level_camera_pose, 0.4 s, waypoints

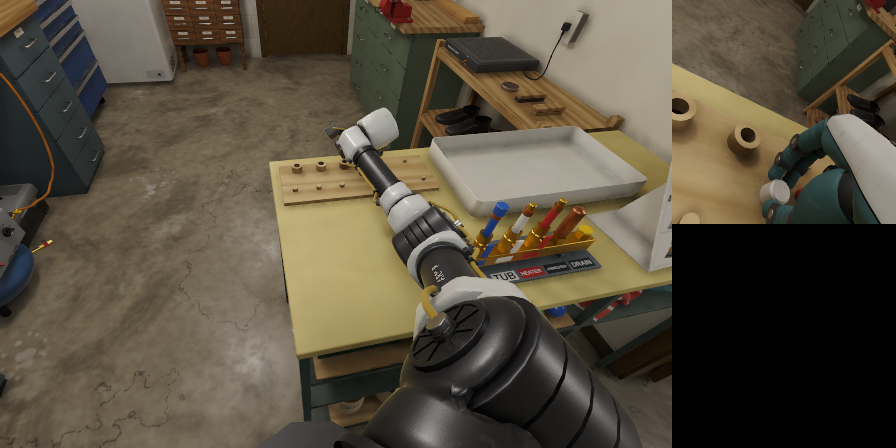R 101 562 754, 0 100 5, 5 -5 100, 16, tips 16 31 124, 23 61 125, 6 62 125, -10 40 62, -21 39 56. Base. Head -50 44. Camera 605, 4 73 69, 100 -5 0
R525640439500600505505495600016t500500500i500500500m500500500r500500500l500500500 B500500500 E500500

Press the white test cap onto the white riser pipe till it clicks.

R525620437501600505518495598001t500510497i499495499m500494498r500500496l500501497 E501500
